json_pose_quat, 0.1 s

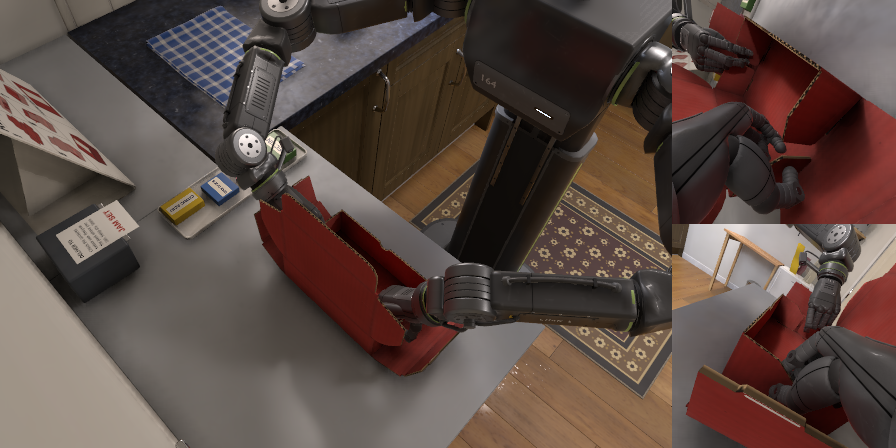R 512 -114 35, -19 27 -95, 5 96 26, 0, tips 13 34 104, 20 43 106, 3 43 104, -9 35 47, -18 35 43. L 548 98 25, 28 9 -96, 2 99 10, 9, tips 14 -23 91, 15 -52 91, 5 -38 55, -9 -35 50, -18 -33 46. Base. Camera 886 275 841, -42 -39 -82, -70 71 2
{"right": {"position": [0.512, -0.114, 0.035], "rotation": [0.096, -0.013, -0.986, -0.134], "gripper": 0.000, "thumb": [0.013, 0.034, 0.104], "index": [0.020, 0.043, 0.106], "middle": [0.003, 0.043, 0.104], "ring": [-0.009, 0.035, 0.047], "little": [-0.018, 0.035, 0.043]}, "left": {"position": [0.548, 0.098, 0.025], "rotation": [0.140, 0.018, 0.989, 0.050], "gripper": 0.009, "thumb": [0.014, -0.023, 0.091], "index": [0.015, -0.052, 0.091], "middle": [0.005, -0.038, 0.055], "ring": [-0.009, -0.035, 0.050], "little": [-0.018, -0.033, 0.046]}, "base": [0.000, 0.000, 0.000]}

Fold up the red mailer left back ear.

{"right": {"position": [0.512, -0.114, 0.030], "rotation": [0.101, -0.012, -0.986, -0.133], "thumb": [0.016, 0.062, 0.089], "index": [0.014, 0.023, 0.096], "middle": [0.004, 0.031, 0.097]}, "left": {"position": [0.550, 0.098, 0.026], "rotation": [0.138, 0.017, 0.989, 0.050], "gripper": 0.008, "thumb": [0.015, -0.025, 0.090], "index": [0.015, -0.053, 0.091], "middle": [0.005, -0.037, 0.064], "ring": [-0.009, -0.033, 0.054], "little": [-0.018, -0.034, 0.047]}}
